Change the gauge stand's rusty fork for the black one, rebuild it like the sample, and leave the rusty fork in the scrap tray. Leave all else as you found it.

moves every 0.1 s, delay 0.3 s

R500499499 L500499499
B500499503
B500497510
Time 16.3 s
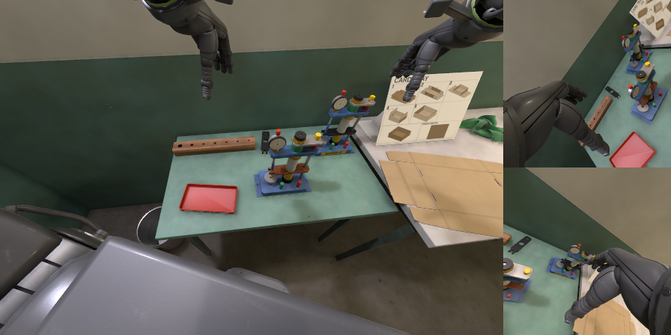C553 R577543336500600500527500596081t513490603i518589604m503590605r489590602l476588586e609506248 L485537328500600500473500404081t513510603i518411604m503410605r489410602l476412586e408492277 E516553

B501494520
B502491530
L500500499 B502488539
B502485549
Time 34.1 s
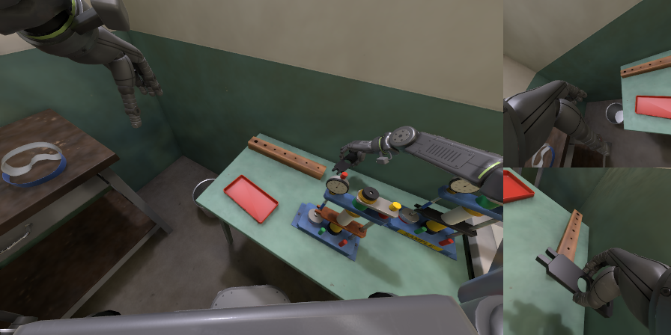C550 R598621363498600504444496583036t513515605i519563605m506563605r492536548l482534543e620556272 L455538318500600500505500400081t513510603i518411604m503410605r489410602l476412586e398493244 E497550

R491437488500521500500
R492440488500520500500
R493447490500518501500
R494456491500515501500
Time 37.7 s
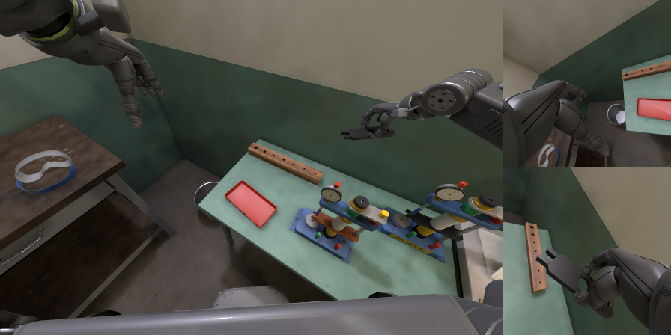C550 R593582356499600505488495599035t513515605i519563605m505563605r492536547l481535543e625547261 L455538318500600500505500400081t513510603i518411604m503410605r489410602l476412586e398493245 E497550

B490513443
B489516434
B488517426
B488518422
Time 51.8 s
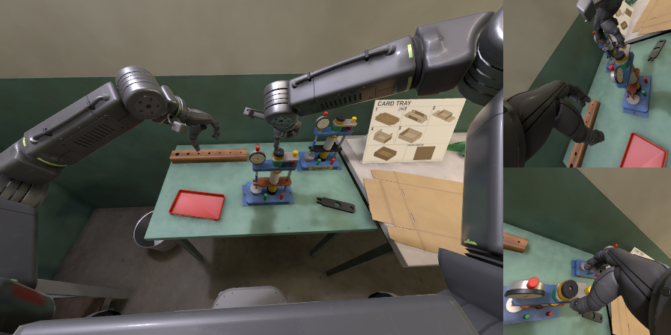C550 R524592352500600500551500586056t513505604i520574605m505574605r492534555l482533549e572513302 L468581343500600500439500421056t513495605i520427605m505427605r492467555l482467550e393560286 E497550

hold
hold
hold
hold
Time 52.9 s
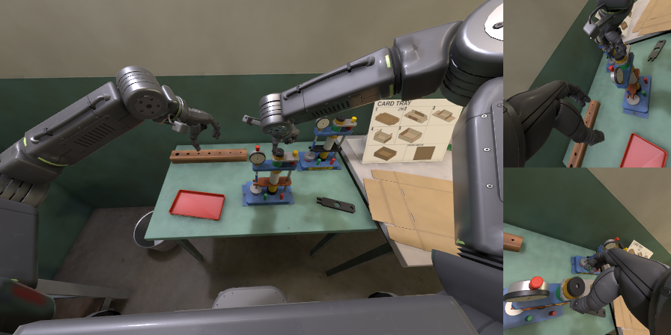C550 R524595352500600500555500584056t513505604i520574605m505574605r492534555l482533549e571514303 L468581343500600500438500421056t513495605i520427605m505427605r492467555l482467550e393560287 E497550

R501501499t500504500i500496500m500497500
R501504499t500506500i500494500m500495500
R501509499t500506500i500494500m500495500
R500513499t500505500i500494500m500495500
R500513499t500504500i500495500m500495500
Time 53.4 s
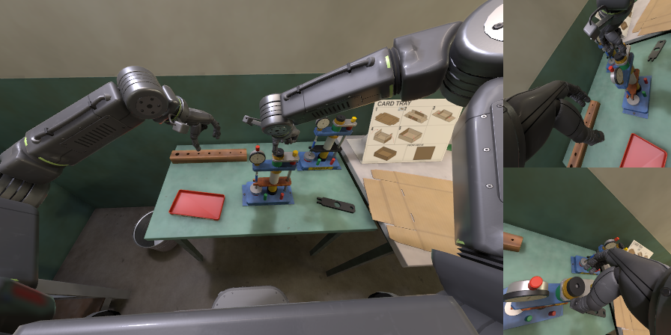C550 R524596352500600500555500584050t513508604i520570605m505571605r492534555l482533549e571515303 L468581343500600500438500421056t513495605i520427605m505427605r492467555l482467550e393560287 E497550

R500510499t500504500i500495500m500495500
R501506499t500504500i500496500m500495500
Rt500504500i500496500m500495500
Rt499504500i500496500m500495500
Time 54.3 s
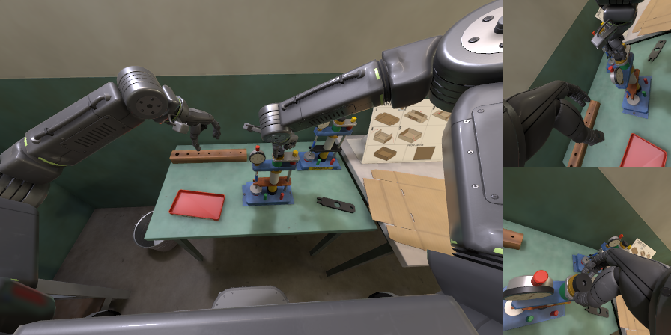C550 R524601353500600500555500584031t513515604i520559605m505559605r492534555l482533549e570518304 L468581343500600500439500421056t513495605i520427605m505427605r492467555l482467550e393560287 E497550

hold
R501499499t502529490i498485496m499485494r500500498l500500498
Rr500500498
Rr500500498l500500498
Rr500500498l500500498
hold
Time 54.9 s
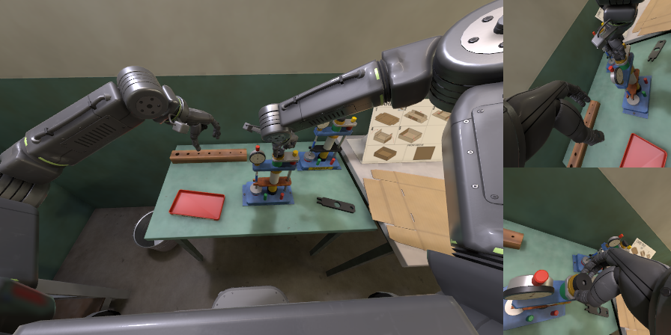C550 R524601352500600500555500584027t513518604i520558605m505558605r492534551l482534546e570518304 L468581343500600500439500421056t513495605i520427605m505427605r492467555l482467550e393560287 E497550

Rr500500498l500501498
R501499499499499500500
R501499499499491500500
R501499499500480500500r499501499l500501499
R501499498500464501500e537512493
R501499498500452501500e555529491
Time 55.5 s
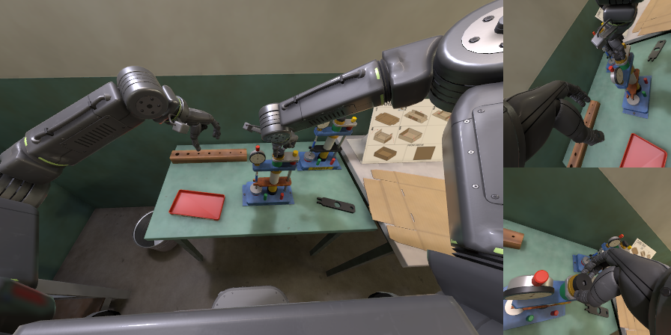C550 R524601352500600499553500585027t514518604i520558605m505558605r492534548l482535543e571518304 L468581343500600500438500421056t513495605i520427605m505427605r492467555l482467550e393560287 E497550

R501499499500444501500e560534487
R501499499501443501500t498529490m500486495r500501499
R501499498501450501500e537522486
R501499499501461500500
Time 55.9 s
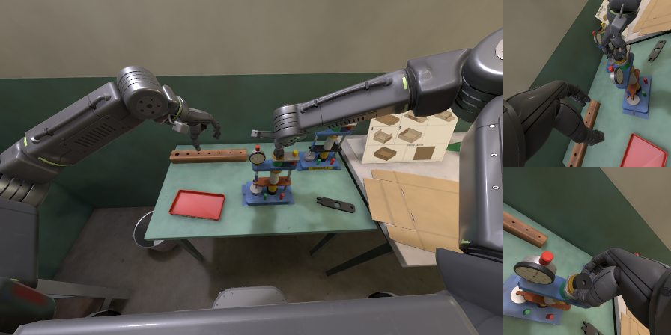C550 R524601352500600499506501600027t515519604i519558605m504558605r491535548l482535543e585524301 L468581343500600500438500421056t513495605i520427605m505427605r492467555l482467550e393560287 E497550

R501499499501476500500
hold
hold
hold
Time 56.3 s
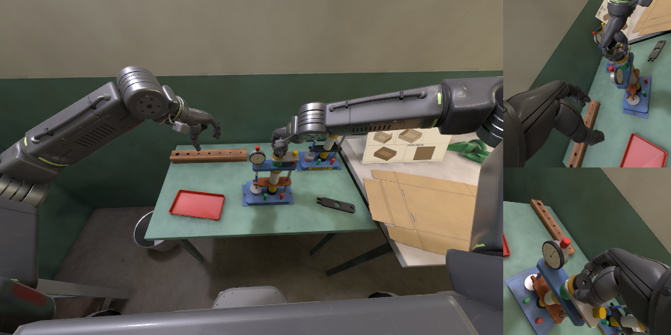C550 R524601352500600500458500591027t514519604i520559605m504558605r491535547l482535543e596529297 L468581343500600500438500421056t513495605i520427605m505427605r492467555l482467550e393560287 E497550

hold
Rt499515496i499492498m500492497
Rt501500500i500499500m500499500
Rt500499500i500501500m500501500
Rt500499500i500501500m500502500
Rt499499500i500502500m500502500
Rt499498500i500502500m500502500
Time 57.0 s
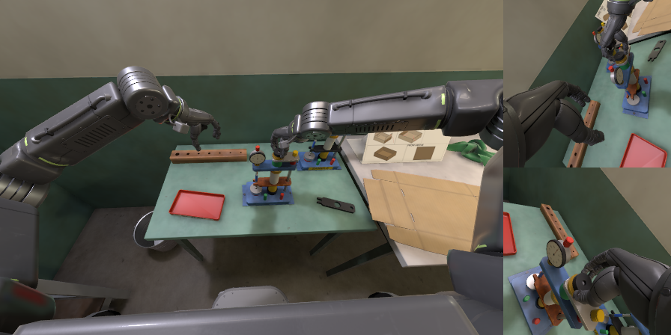C550 R524601352500600500455500589031t515517605i520560605m504560606r491535547l482535543e596530297 L468581343500600500438500421056t513495605i520427605m505427605r492467555l482467550e393560287 E497550

Rt499492500i500509500m500507500r500500502l500499503
Rt499493500r500499503
Rt499496500i500505500m501505500r500499506l501498505
Rl500499503
R499499500i500499500l500500502
R498499502r500500502l500500501
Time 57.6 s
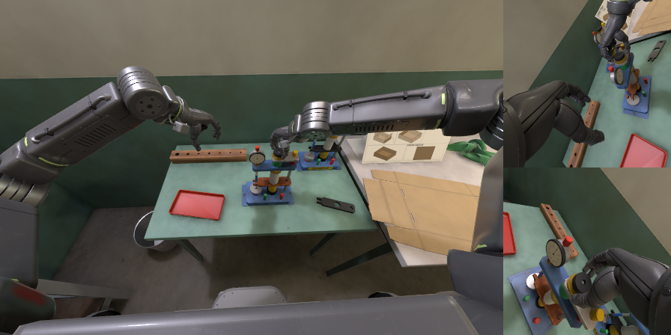C550 R524601353500600500455500589046t513510605i520569606m504567606r492535549l482534545e596530297 L468581343500600500439500421056t513495605i520427605m505427605r492467555l482467550e393560287 E497550

R497498504l500500501
R496499506r500500502
R499499508l500500501
R504499512
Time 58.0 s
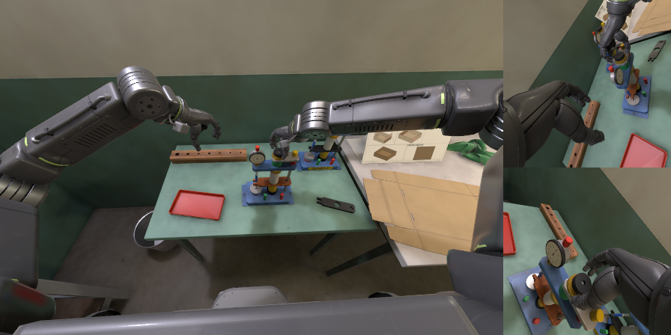C550 R524601353500600500455500589046t513510605i520569606m505568606r492534554l482533548e595529297 L468581343500600500438500421056t513495605i520427605m505427605r492467555l482467550e393560287 E497550

R506499515l501500501
R503499519t498506500
R496500518t498509500
R488500515t500510500l500499500
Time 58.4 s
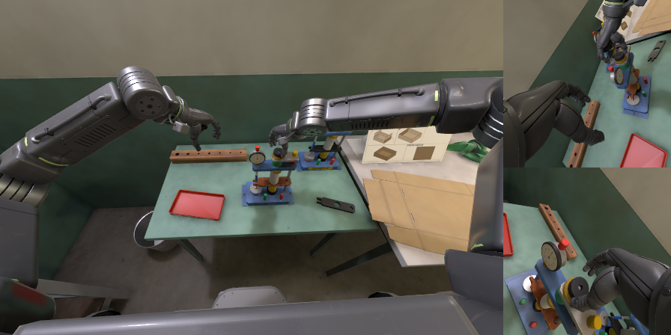C550 R524600357500600500455500589052t514503605i520568606m505568606r492534555l482533549e594530299 L468581343500600500439500421056t513495605i520427605m505427605r492467555l482467550e393560287 E497550

R482499507t502511500
R479498499t505510500
R481498490t508508500
R486499483t511503500
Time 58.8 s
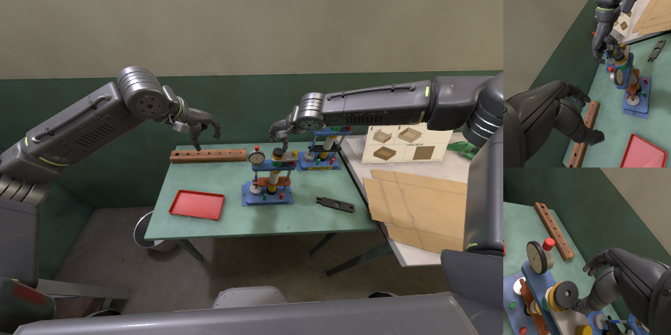C550 R522601362500600500455500589049t507507604i520568606m505568606r492534555l482533550e590531301 L468581343500600500439500421056t513495605i520427605m505427605r492467555l482467550e392560287 E497550

R494499479t511497501
R503500478t508492501
R512500483t505488502
R519500490t501486502
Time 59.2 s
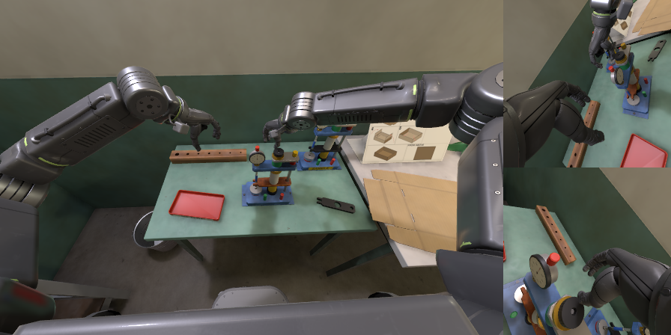C551 R517600360500600500455500589034t512522603i520568606m505568606r492534555l482532550e589530301 L468581343500600500438500421056t513495605i520427605m505427605r492467555l482467550e393560286 E497550

R521500498t496486501
R519501507t494488500
R514501513
R507501518t492499500
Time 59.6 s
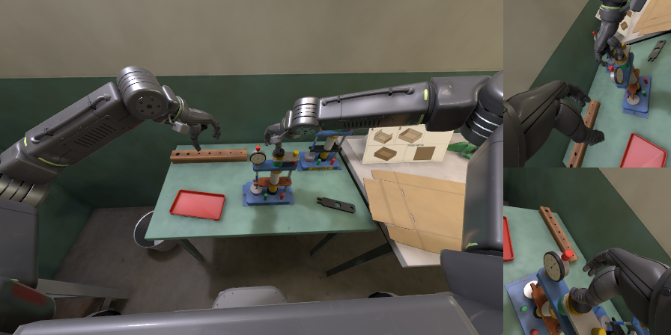C550 R520600355500600500455500589043t524513604i520568606m505568606r492534555l482532550e594530299 L468581343500600500439501421056t513495605i520427605m505427605r492467555l482467550e393560287 E497550

R498500518t491504500e487499508
R489499515t490509500
R482499509t494511500
R479499500t500512500
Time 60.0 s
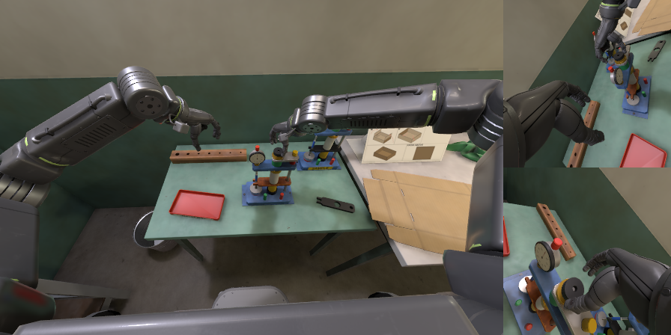C550 R524600360500600500455500589057t517499604i520568606m505568606r492534555l482532550e593531300 L468581344500600500439500421056t513495605i520427605m505427605r492467555l482467550e393560288 E497550

R481499491t505511501
R486499483t510508501
R493499478t514503502
R501499477t515495502 L499499497500500500500
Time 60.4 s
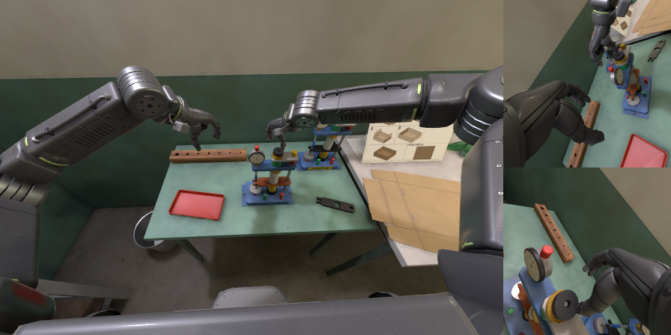C550 R519600362500600500455500589046t500509603i520568606m505568606r492534555l482532550e589530301 L468581343500600500438500421056t513495605i520427605m505427605r492467555l482467550e392560287 E497550

R510500481t513487503
R518501488t508481503 L501499498
R522501497t502479502
R521502506t497482501e508501495
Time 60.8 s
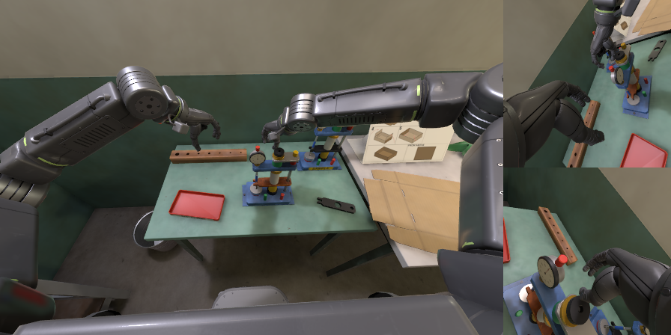C550 R518599357500600500455500589029t515527602i520568606m505568606r492534555l482532550e591529300 L468581343500600500438500421056t513495605i520427605m505427605r492467555l482467550e393560286 E497550

R515502514t492487500e500500500
R507501518t490495500
R497500517t490501500
R489500514t492507500
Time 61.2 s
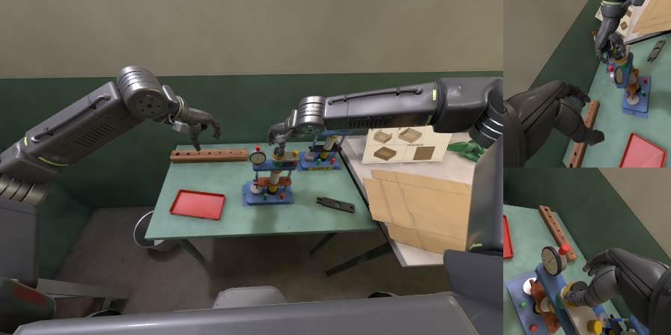C550 R523600357500600500455500589052t524504604i520568606m505568606r492534555l482532550e594530299 L468581343500600500438500421056t513495605i520427605m505427605r492467555l482467550e393560288 E497550

R483499508t495510500
R480499500t501512500
R480499491t506512500
R484499483t512510501
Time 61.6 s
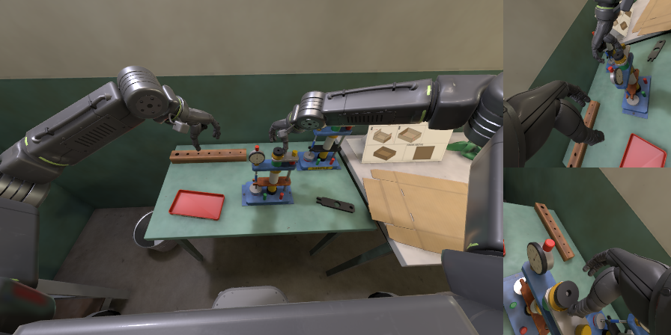C550 R522600363500600500455500589056t505500603i520568606m505568606r492534555l482532550e590530301 L468581343500600500438500421056t513495605i520427605m505427605r492467555l482467550e392560287 E497550

R491499478t516505502
R500499476
R509500480t516488503
R518501487t510482503e514499491
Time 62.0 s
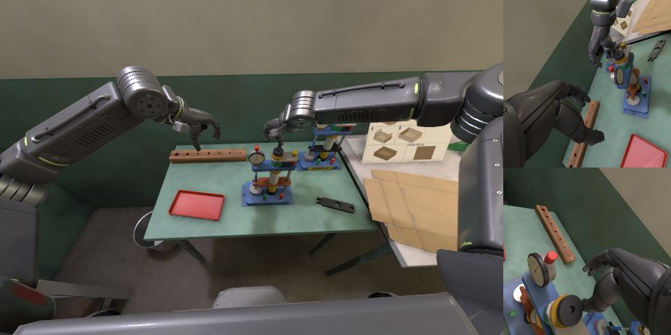C551 R518600360500600500454500589035t501521601i520568606m505568606r492534555l482532550e589529300 L468581343500600500438500421056t513495605i520427605m505427605r492467555l482467550e392560286 E497550

R522501497t503480502
R521502507t499483501
R514501514t494488500
R506501518t491494500
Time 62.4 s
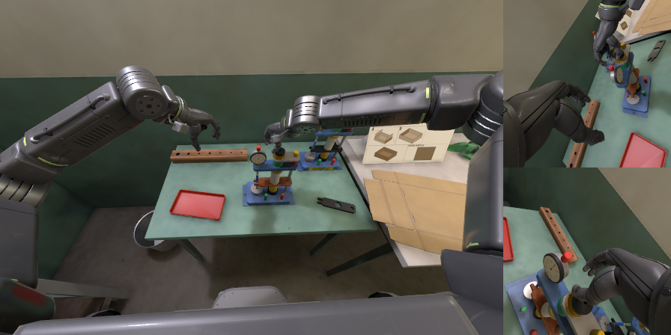C550 R521599356500600500455500589039t524517604i520568606m505568606r492534555l482532550e594529299 L468581343500600500438500421056t513495605i520427605m505427605r492467555l482467550e393560287 E497550

R497500517t490501501
R489500514t490507501
R483500509t493512501
R479499501t499515500
